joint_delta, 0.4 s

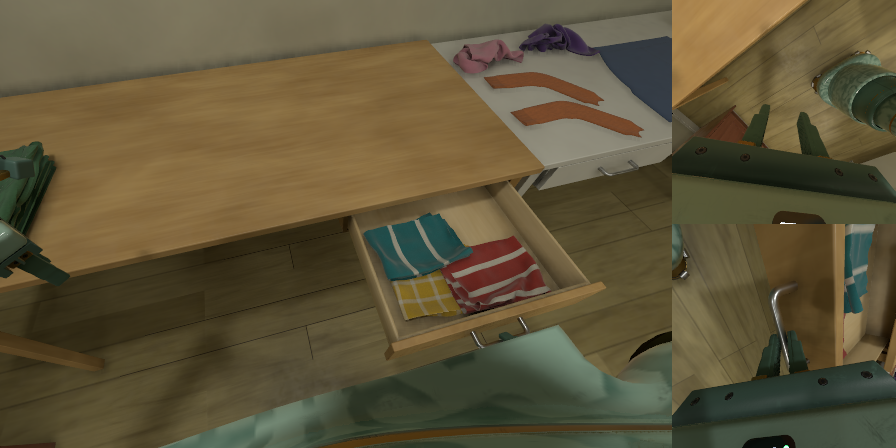R joints 2 76 -90 106 -46 -60 65, 165 -414 724, 65 0 -76, 76 1 65, 12. L joints 80 69 -81 112 116 -106 31, 418 351 992, 0 1 -100, -71 -71 0, 39. Torso joints 370. Base. Head -15 56. Camera 123 -18 1395, 54 -14 -83, -26 -97 0

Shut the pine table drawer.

R511501506500507517488488 L500499500499500500500500 B500500500
